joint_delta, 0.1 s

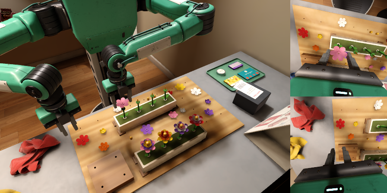R joints 95 60 -93 109 -87 90 -139, 548 -320 204, 0 0 -100, -15 99 0, 25. L joints 92 5 -95 96 92 -85 91, 487 -105 163, -1 0 -100, 1 100 0, 56. Torso joints 635. Base. Camera 1005 -261 709, -64 32 -70, 49 87 -5

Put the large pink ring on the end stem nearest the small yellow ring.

R504500488500499491500500 L491496492493491507498498 T505 B500500500
